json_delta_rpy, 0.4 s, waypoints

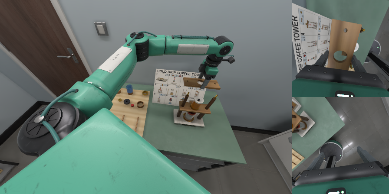R 487 -313 1148, 0 0 -100, 0 -100 0, 110. L 689 72 1073, -1 0 -100, -87 -49 1, 74. Base. Head 38 49. Camera 118 46 1474, 51 41 -76, 62 -78 0

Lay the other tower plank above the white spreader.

{"right": {"position": {"x": -0.3, "y": 1.3, "z": 0.5}}, "left": {"position": {"x": 7.9, "y": -9.3, "z": -1.9}, "rotation": {"roll": -0.2, "pitch": -0.3, "yaw": 0.2}, "grip": 0.59}, "base": {"forward": 0.2, "left": -0.2, "turn_left": 0.0}}
